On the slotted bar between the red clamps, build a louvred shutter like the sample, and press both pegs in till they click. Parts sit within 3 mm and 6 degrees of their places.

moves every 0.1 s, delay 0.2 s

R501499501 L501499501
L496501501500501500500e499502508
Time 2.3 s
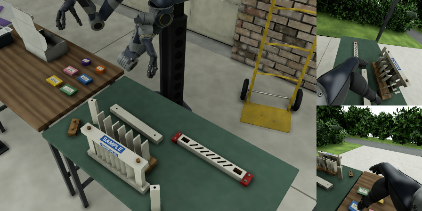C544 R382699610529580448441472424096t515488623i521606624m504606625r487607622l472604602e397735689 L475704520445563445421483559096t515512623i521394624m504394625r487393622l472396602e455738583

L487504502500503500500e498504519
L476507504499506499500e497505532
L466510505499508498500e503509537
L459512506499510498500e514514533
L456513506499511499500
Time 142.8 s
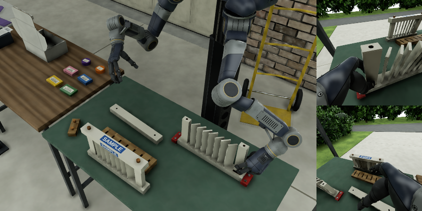C544 R462707515553577463442500418096t515488623i521606624m504606625r487607622l472604602e482720605 L581765430459585534564500577017t515470624i524438626m507437625r490457556l478458551e561690461

L500500501t503481494i498512496m500508497
L500501501501499501500
L501502501502499501500t503479493m500508497
L501502501502499501500
L500502501501498501500
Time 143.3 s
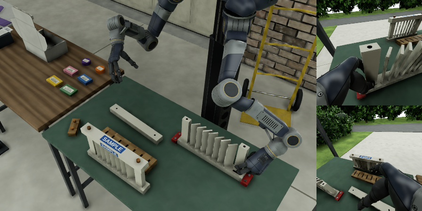C544 R462707515553577463442500418096t515488623i521606624m504606625r487607622l472604602e482720605 L580765430459584534564500577017t515470624i523438626m506437625r490457556l478458551e561690461

L500503501501498501500t503481494
L500504501m499508497
L500505501i499511496
L500506501t503482494m499507497
L501506502
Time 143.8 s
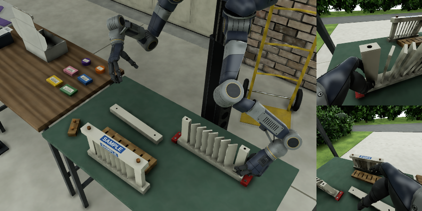C544 R462707515553577463442500418096t515488623i521606624m504606625r487607622l472604602e482720605 L580767430456583536562499579017t515470624i523438626m506437625r490457556l478458551e563691461

L501506502
L500505501t503480493i498512496m500508496
L500503501t503478493i498513496m500509496
Lt503478492
Lt503477492
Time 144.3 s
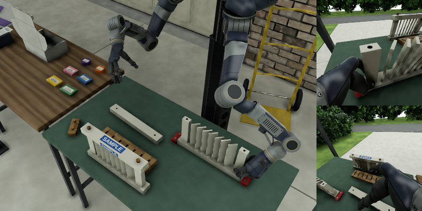C544 R462707515553577463442500418096t515488623i521606624m504606625r487607622l472604602e482720605 L580771430456583535562499579017t515470624i524438626m506437625r490457556l478458551e564693462

Lt503478492
hold
Lt503479493i497512496m499508497
hold
hold
L500500502t502490497i499506498m500504498
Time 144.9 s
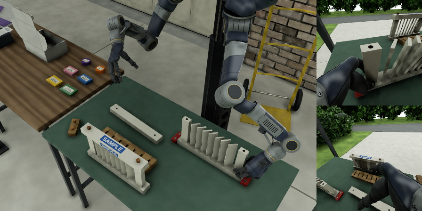C544 R462707515553577463442500418096t515488623i521606624m504606625r487607622l472604602e482720605 L580771430456583535562499579017t515470624i524438626m506437625r490457556l478458551e564693462

Lt501500500i501500500m501500500
Lt500502500i501499500m500499500
Lt500502500i501497500m500497500
Lt500503500i500496500m500496500
Lt500507500i500490500m500492500r500501502l500501501
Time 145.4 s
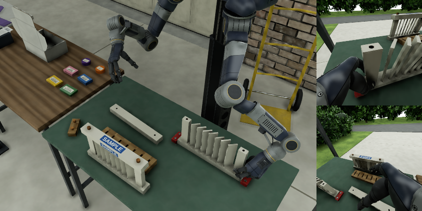C544 R462707515553577463442500418096t515488623i521606624m504606625r487607622l472604602e482720605 L580772430456583535562499579020t515472624i524437626m507436625r490457556l478458551e564693462

Lt500508500i499490499m500492500r500500504l501503503
Lr500501504l500501504
Lm500497500r500503504l501501503
Lr500503504l500499504
L504497498r500501504l501501505
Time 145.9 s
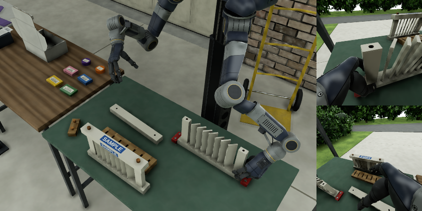C544 R462707515553577463442500418096t515488623i521606624m504606625r487607622l472604602e482720605 L580772430456583535562499579038t515480624i524426625m506427625r490457559l478461553e564693462

L509493494i500501500r500500504
L514489490r500500502
L517487487r500500502e518491492
L517487486
L514488487
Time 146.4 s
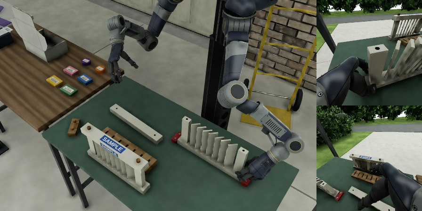C544 R462707515553577463442500418096t515488623i521606624m504606625r487607622l472604602e482720605 L584769427456583536562499579040t515481624i524426625m506426625r490460565l479461559e568692461

L509488491
L504487495
L500487500
L497488506
L496491508
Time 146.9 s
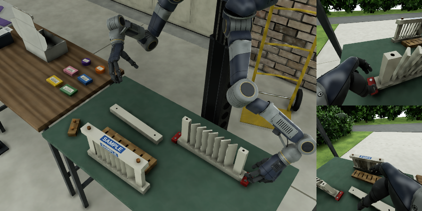C544 R462707515553577463442500418096t515488623i521606624m504606625r487607622l472604602e482720605 L590763421456583536562499579040t515481624i524426625m506426625r490460566l479461560e574689458

hold
L500498502
hold
hold
B498500505
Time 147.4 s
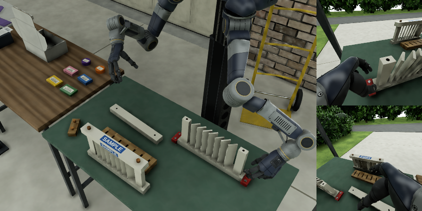C544 R462707515553577463442500418096t515488623i521606624m504606625r487607622l472604602e482720605 L589759423456583535562499579040t515481624i524426625m506426625r490460566l479461560e571687458

B491499518
B481497536
B473496551
B470495559
B470495560
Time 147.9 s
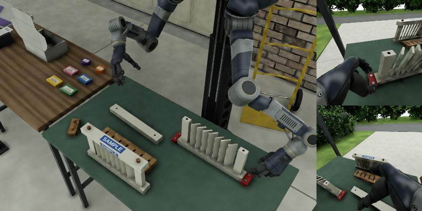C544 R467707512555576466447501415096t515488623i521606624m504606625r487607622l472604602e483720603 L599760426455583533558498582040t515481624i524426625m506426625r490460566l479461560e580687461

B473495553
B480497539
B490498521
hold
hold
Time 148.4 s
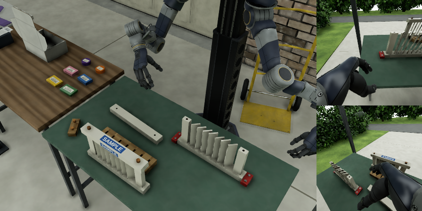C544 R493706506560577477464500407096t515488623i521606624m504606625r487607622l472604602e490720597 L639759447449583524541499591040t515481624i524426625m506426625r490460566l479461560e614687477

L499500500
hold
hold
L501499503500500500500
hold
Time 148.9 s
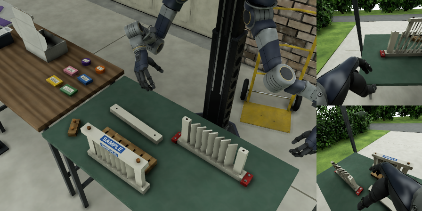C544 R495707505561577478466500406096t515488623i521606624m504606625r487607622l472604602e491720597 L641760449449583523539499592040t515481624i524426625m506426625r490460566l479461560e615687478

hold
hold
hold
Lt500501500i500497501m500501500
Lt499508501i498489502m499511494
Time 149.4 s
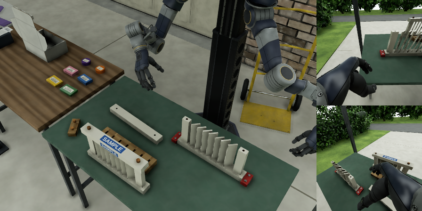C544 R495707505561577478466500406096t515488623i521606624m504606625r487607622l472604602e491720597 L642760449449583523539498592040t515481624i524426625m506426625r490460566l479461560e615687478

Lt500519501i496479501m499525477
Lt500527499i495477499m500529458
Lt500524498i496480498m499519460
Li496487497m500505474
Li496494498m501502491
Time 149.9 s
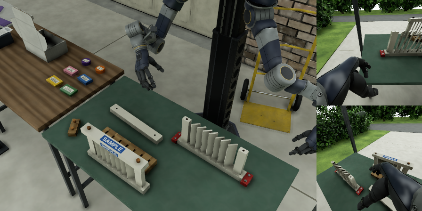C544 R495707505560577478466500406096t515488623i521606624m504606625r487607622l472604602e491720597 L642760450449583523539498592054t515497625i521407627m505450602r490460566l479461560e615687478

Lm501500495
hold
hold
hold
hold
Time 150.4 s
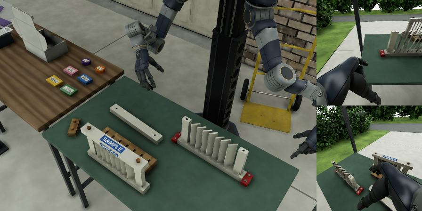C544 R495707505561577478466500406096t515488623i521606624m504606625r487607622l472604602e491720597 L642760449449583523539498592072t515512623i515395624m506457574r490460566l479461560e615687478

L492494498500501498500t501487502i500515502
L482488495501503495500t501484502i500518502
L470481492501504491500t500485501i500516501
L462476490501504489500t500490500i500512500
L457473489500505489500t500491499i500512500e442484500
L455473490499505489500t500489500i500512500e442483505
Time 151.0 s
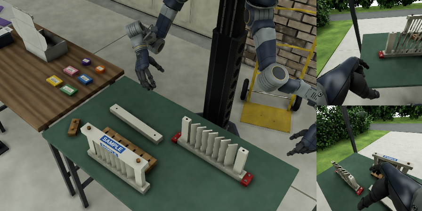C544 R495707505560577478466500406096t515488623i521606624m504606625r487607622l472604602e491720597 L637757448454585525541495591052t516499625i515410626m506457574r490460566l479461560e604685476

L455473492498505489500t500489500i500505500e442485512
L454472494497504490500t500490500i500505500e444486518
L454472496496503490500t500493499i500510499m500500499r500500499l500500499e446485523
L453474497495504491500t500500499i500503500m499500500r500499500l501500500
L451477499494504491500t500494499i500507499r500500499l501500500
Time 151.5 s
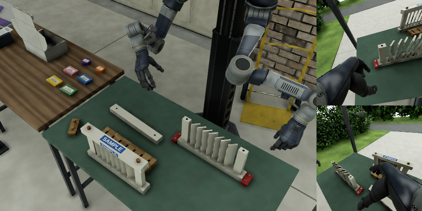C544 R495707505560577478466500406096t515488623i521606624m504606625r487607622l472604602e491720597 L611741441477594526547488587028t515483625i515424625m506457574r490460566l479461560e572677481

L450482501493503492500t500500501i500496500m500500501r500500501l500500501
L448489503491503493500e458496546
L448496506491503494500e464500549
L453503508491502496500t500501500e471504549
L461508509491502497500e479505544
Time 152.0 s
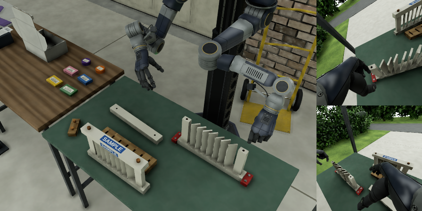C544 R495707505561577478466500406096t515488623i521606624m504606625r487607622l472604602e491720597 L585731440494599514550490586022t515479625i515428625m506457574r490460566l479461560e546673501

L471510507493501498500
L481510505495501499500
L490513503
L497515502
L500515501
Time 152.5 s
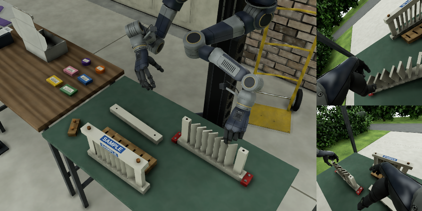C544 R495707506561576478466500406096t515488623i521606624m504606625r487607622l472604602e491720597 L566735443500600501553499585024t515480625i515426625m506457575r490460567l478461560e536675522

L501512501
L501507501
hold
hold
hold
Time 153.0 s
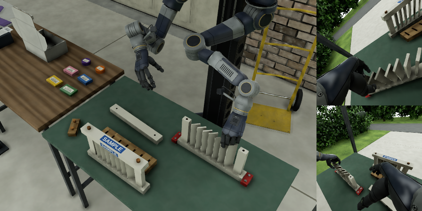C544 R495707505561576478466500406096t515488623i521606624m504606625r487607622l472604602e491720597 L565742443500600500553500585024t515480625i515426625m506457575r490460567l478461560e536679524

hold
Lt500491500i500507501
Lt500488500i500511501
Lt500494500i500511500
Lt500495499
Lt500496499i500506499m500500499r500500499l500500499
Lt501489497i502511497m500500497r500500497l501500498
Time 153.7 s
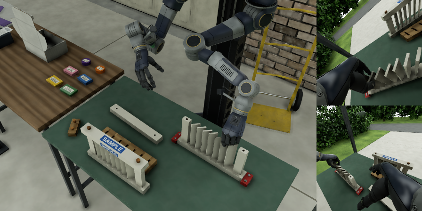C544 R495707506561576478466500406096t515488623i521606624m504606625r487607622l472604602e491720597 L565742443500600500553500585009t515471625i515437626m506457574r490460567l478461560e536679524

Lt500499500i500502500m500499500r500500499l501500500
Li500497501m500500501r500500501
Li499495501l500500501
hold
Li500499500
